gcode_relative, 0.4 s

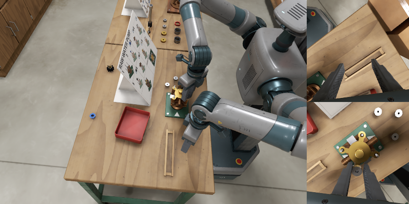R 437 145 127, 0 0 -100, -75 -66 0, 28. L 453 393 169, 0 0 -100, 51 86 0, 69. Base. Camera 630 733 944, -4 -56 -83, -100 -2 6

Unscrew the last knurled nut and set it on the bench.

T1 G91 G1 X28.1 Y-15.9 Z1.5 A0.0 B0.0 C0.0 S26.7
T2 G91 G1 X-1.8 Y0.0 Z0.8
M100 (base) -0.1 0.3 0.0
